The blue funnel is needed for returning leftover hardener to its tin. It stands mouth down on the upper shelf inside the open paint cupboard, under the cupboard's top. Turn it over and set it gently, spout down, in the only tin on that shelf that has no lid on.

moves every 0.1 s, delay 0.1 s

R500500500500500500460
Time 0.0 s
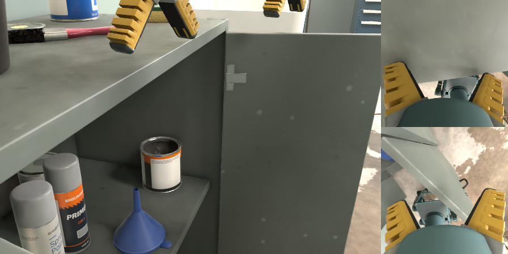C524 R551522455500600500561500579087e616425431 L489523377500600500561500579087e534426323

R498499496500499501460
R495498490501498502460
R491497479502496505500
R485497468502494508500
R481502461502492510474
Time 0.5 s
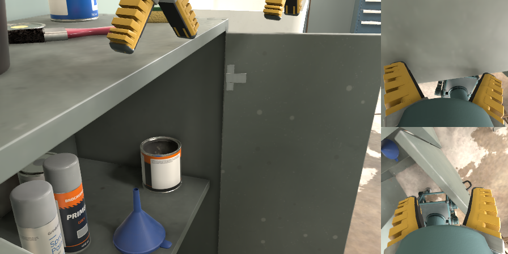C524 R548521448495600502558502582060e617423429 L489523377500600500561500579087e534426323

R476509458503491512500
R475518461504490514500
R474527465503489514500
R474534470503489513500
R474538475503490513500
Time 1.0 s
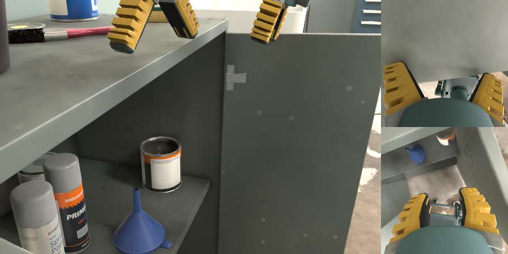C524 R535531427470595504540508591046e610423422 L489523377500600500561500579087e534426323

R475541478503491513500
R475543482503491513500
R474544485504491512500
R474543488504491512500
R473544489504491512500
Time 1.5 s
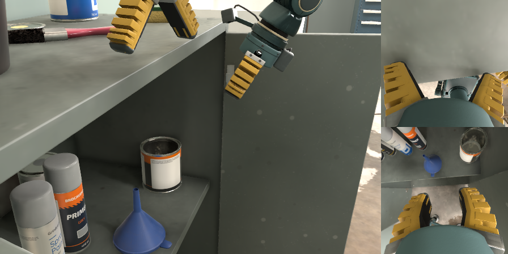C524 R521554416449586502521510597046e584434405 L489523377500600500561500579087e534426323

R472545490503492512500
R471544490503492512500
R470543490504491512500e471555482
R468542490504491512500e476556485
R466541490503492512500e481558492
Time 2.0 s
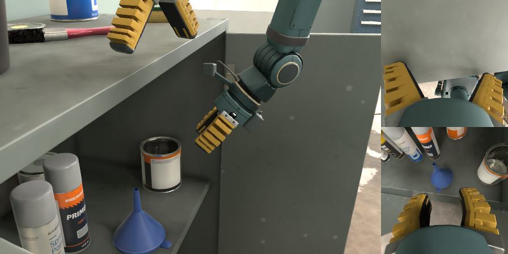C524 R505577410431573496502507600046e564460392 L489523377500600500561500579087e534426323

R467537491503492512500e487553494
R469532491503492511500
R475525493503494509500
R483517496502496506500
R490510498501498503500
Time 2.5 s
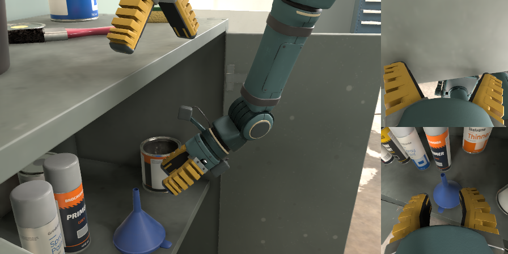C524 R489594404420559489487501599046e557487389 L489523377500600500561500579087e534426323

hold
hold
R500500501
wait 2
R499500501
hold
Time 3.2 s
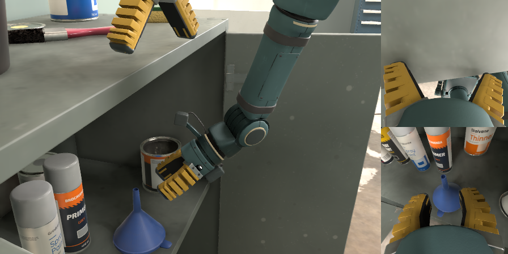C524 R487596404419558488486500599046e557492389 L489523377500600500561500579087e534426323

hold
R500501500
R496504500
R491507499500500501500
R483513498
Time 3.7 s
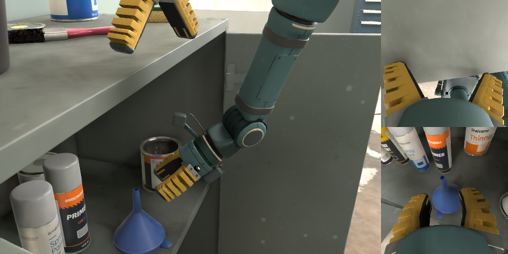C524 R486597404419558488486500599046e557493390 L489523377500600500561500579087e534426323

R478517498
R478516497
R481514497
R485511498
R489508499
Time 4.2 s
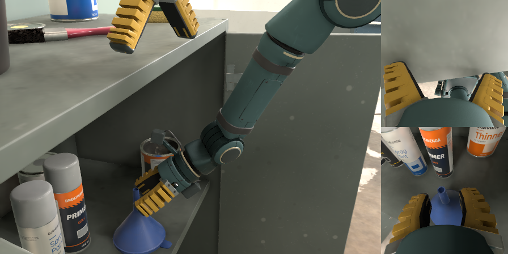C524 R475605403419557488486500599046e558506391 L489523377500600500561500579087e534426323

R494504499501500500500
hold
hold
R500500501500500500461
hold
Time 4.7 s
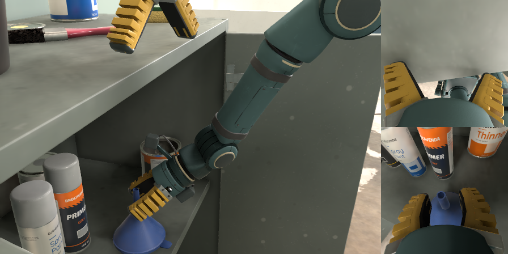C524 R473607402419557489486499599046e559510391 L489523377500600500561500579087e534426323

R500500500
hold
hold
hold
hold
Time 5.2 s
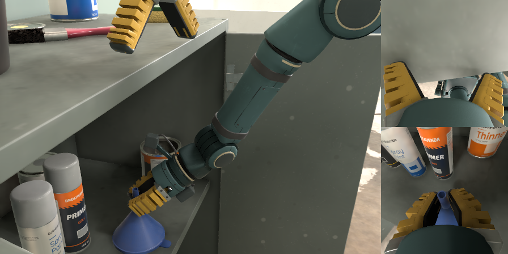C524 R473607403419557489486499599014e559510392 L489523377500600500561500579087e534426323

hold
R500500500500500500497
hold
R500500499
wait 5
R502494500 L504494499
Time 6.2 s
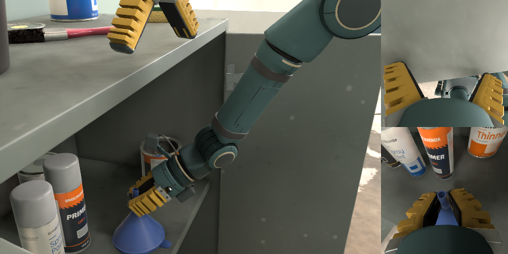C524 R473607402419557489486500599013e559510391 L489523377500600500561500579087e534426323

R505487501 L509488497
R508480501498501501500e497475496 L516483495502500501500
R511477502495503502500 L521482493504500502460
R513480502492507504500 L524489493507501503460
R514485503489510505500 L525499494510502504460
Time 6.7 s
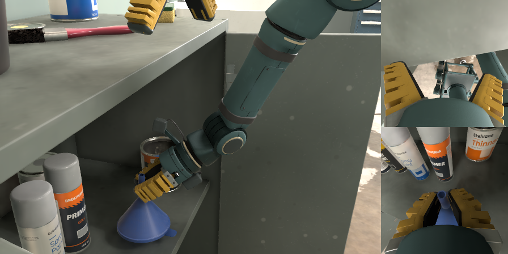C524 R477598403417555489489504599013e557500391 L497516374498600504561498579087e539420318

R514489504487511506500 L521505495512502505500
R514489504487511507500 L517508496512501505460
R515489503488511507500 L513511498512501505469
R515489503487511506500 L509514499512502505500
R515489504487512506500 L506516500512502505500
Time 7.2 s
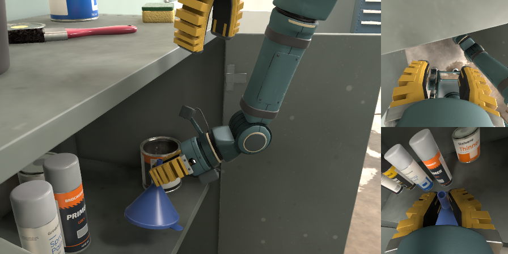C524 R485591405410543496509528596013e558492395 L507520372489596526565487575046e546415309

R515490504487512506500e502492508 L504518501512501505500
R515489502488511507500 L501520502512501505500
R516489503488511507500 L499521502512502505500
R516488503487511507500 L498522503511502505500
R517488503487511507500 L497524503512501505500
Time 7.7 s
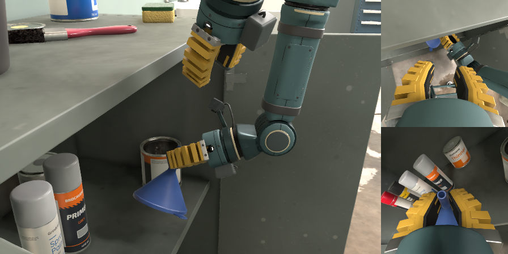C524 R494585407405532507524551582013e559487400 L508531373481586547569477569035e541419308

R517488503488511506500 L497525503512501505500
R518488502487511506500 L497526503512502505500
R518488502487511507500 L498525503512502505500
R518488502488511507500 L498526502512501505500
R519487503488511507500 L499526501512501505500
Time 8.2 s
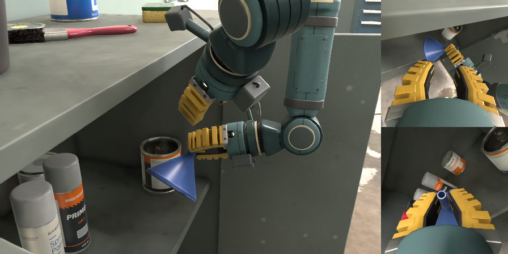C524 R504578408405523521532573561013e562484408 L506545375475571566573469561035e527430310

R519487502487511507500e504495509 L501525500512501506500
R519487502487512506500e505495511 L503525500512501506500
R519487501488511506500e506496513 L505524499511502505500
R518488502489510506500 L507521497511502504500
R517489501490509506500 L509518497510501504500
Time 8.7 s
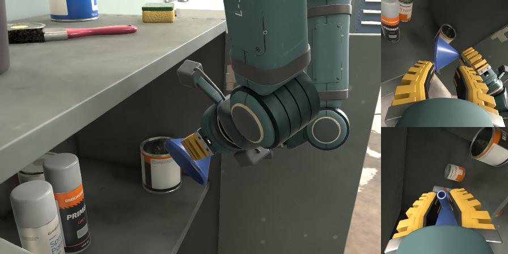C524 R515571409409519536532588535013e565481415 L508558375471553580578464551035e513450311

R512492501492507505500 L507514497507500503500
R507496501495505503500 L504508498504500502500
R504498501 L502504499
R501499500 L501501500
hold
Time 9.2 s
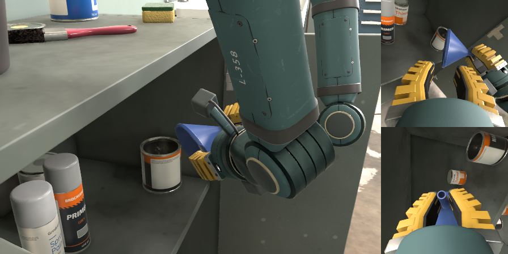C524 R520568409411518543530593522013e567480419 L510564374470543585580463548035e507463310

hold
L498503506500501500500
L495506512
L494508516500501500500
L494508517
L494507516
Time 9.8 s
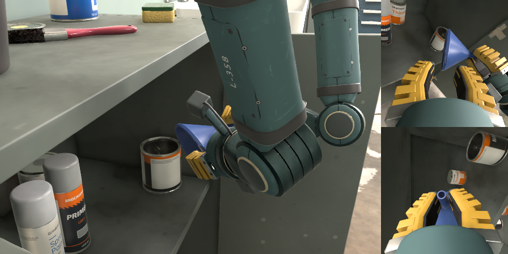C524 R520568409411518543530593523013e567480419 L509566378471543585580463547035e506465313

L495506513
L498503507
hold
hold
L500500499500500500465
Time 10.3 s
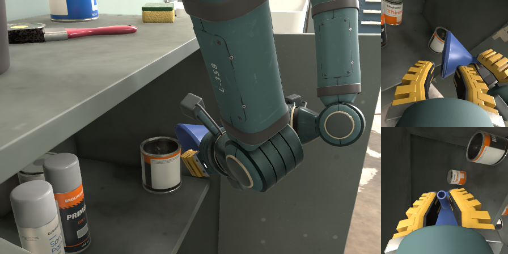C524 R520568409411518543530593523013e567480419 L507568384471543585580463546035e506468316

hold
hold
hold
hold
L500500501
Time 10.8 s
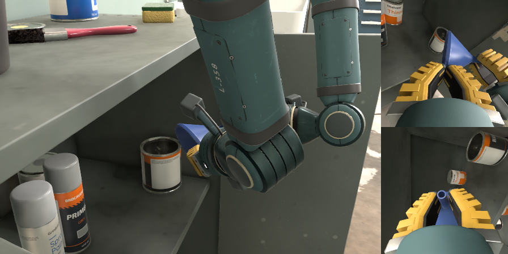C524 R520568410411518543530593523013e567480419 L507568383471543585580463546000e506468316

hold
hold
R500500499499500500524
hold
hold
hold
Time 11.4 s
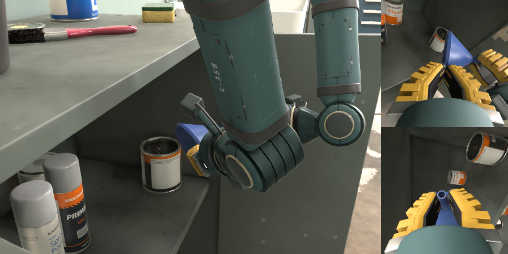C524 R520568410412518543530593522013e567480419 L507568383471544585580463546000e506468316

hold
hold
hold
hold
R504499499
R510498495
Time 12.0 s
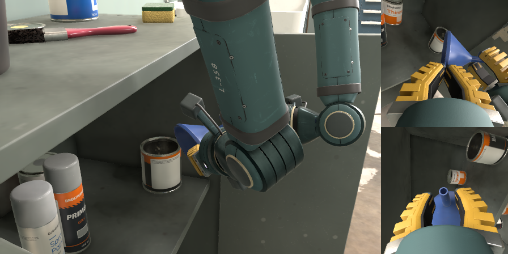C524 R520568409412518543530593522034e567480419 L507568384471543585580463546000e506468316

R518497491 L499500501499500501500
R527495488500500499500 L497500502499501503500
R527495491499499498500 L494500507498501508500
R519496496499499498500 L489500512496502513500
R512498501498500498500 L487501516495502517500
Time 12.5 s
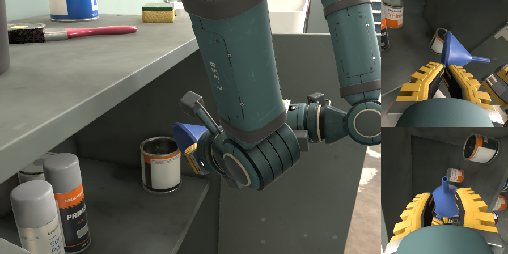C524 R530566405412520542531592522034e567479419 L505568385469543585583469546000e506468319

R510499502498500497500 L487501516495502518500
R509499502499500497500 L488501515495502518500
R507499502499500498500 L489500515496502518500
R507499502499500498500 L490500515496502519500
R506499501499499498500 L491501514495503519500
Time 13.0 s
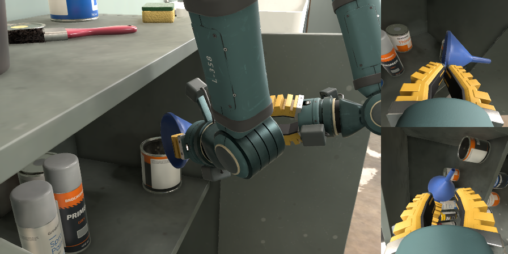C524 R536565405412525541535592519034e569477422 L498569394459539583590502544000e508469330

R505499501499499498500 L491500514495503518500
R504500501499500499500 L492500515495502518500
R503500501 L492500515495502518500
R502500500499500499500 L493501514495502518500
R502499500 L493501513495502518500
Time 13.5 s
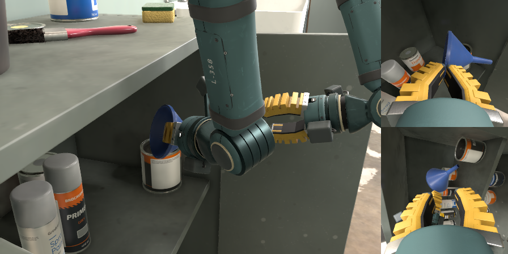C524 R539564406413528540538591518034e570475423 L494569402451531582585537537000e511472342

R502499500 L494500515495502519500
L494499515496502518500
R501500500 L494500514496502518500
L494500514495502518500
L493500516495502518500
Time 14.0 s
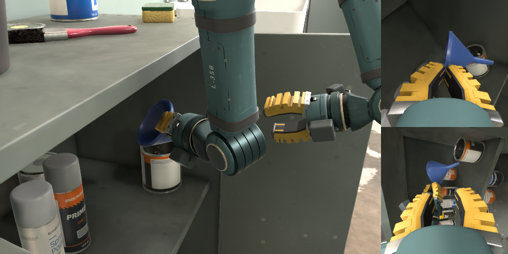C524 R540564406413529540539591517034e570475423 L490569410446520582568567529000e514477352

L493499520495502517500
L491498526495502518500
L490497533496502517500
L488497538496502515500
L490499533496502511500
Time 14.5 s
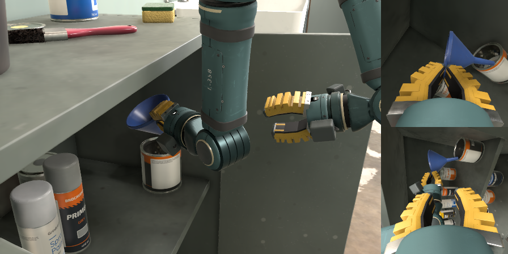C524 R540564406413529540539591517034e570475423 L485568423444508583542589520000e520483363

L495503520498501506500
L498505508499500503500
L499503503500500501500
hold
hold
